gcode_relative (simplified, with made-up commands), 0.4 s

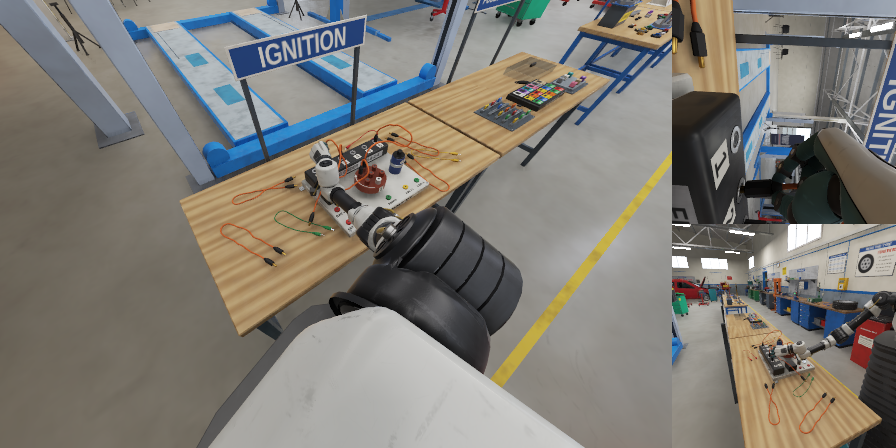R 531 -642 133, 13 -83 -54, 97 -1 25, 0, tips 13 39 123, 21 57 125, 6 44 68, -9 40 60, -21 39 54. Base. Head -52 55. Camera 35 -62 736, 35 -45 -82, -79 -61 0

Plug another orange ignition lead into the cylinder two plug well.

G91 G1 X-2.7 Y-0.1 Z-5.4
M100 (thumb) 1.9 14.6 -8.0
M100 (index) 3.1 -15.0 -7.9
M100 (middle) 0.0 0.0 -3.9
M100 (ring) -0.9 0.9 -1.3
M100 (little) -0.5 1.4 -2.4
